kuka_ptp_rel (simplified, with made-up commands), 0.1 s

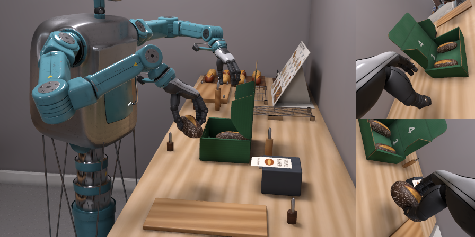R joints 60 59 -46 125 59 -74 7, 489 -234 189, 22 -19 -96, 72 70 3, 34, tips 16 21 124, 21 71 125, 4 71 126. L joints 47 91 -41 123 96 -41 -9, 438 321 198, 14 -11 -98, -77 61 -18, 70, tips 15 -4 124, 21 -89 125, 4 -89 125. Torso joints 316. Base. Camera 958 -1477 593, -36 89 -28, 93 38 0

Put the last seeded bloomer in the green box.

R: PTP_REL {A1 1.35, A2 -3.80, A3 -1.47, A4 -0.34, A5 0.25, A6 -1.18, A7 -1.66}
R: GRIP(19.7)
L: PTP_REL {A1 0.00, A2 -0.04, A3 0.00, A4 -0.06, A5 0.02, A6 -0.02, A7 -0.04}
L: GRIP(70.3)
